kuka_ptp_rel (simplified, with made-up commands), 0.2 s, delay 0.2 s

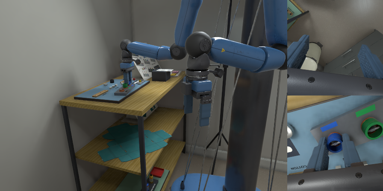R joints 37 6 96 0 -102 3, 398 -453 915, 2 -1 -100, 63 77 0, 29. L joints 0 -23 129 0 -106 0, 286 217 939, 0 0 -100, 0 100 0, 94. Torso joints 795. Base. Camera 578 749 1200, -21 -93 -30, -97 24 -5

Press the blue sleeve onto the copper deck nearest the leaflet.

R: PTP_REL {A1 0.05, A2 0.08, A3 -0.05, A4 0.01, A5 -0.06, A6 -0.05}
R: GRIP(43.8)
L: PTP_REL {A1 -0.14, A2 0.07, A3 -0.11, A4 -0.03, A5 0.02, A6 0.13}
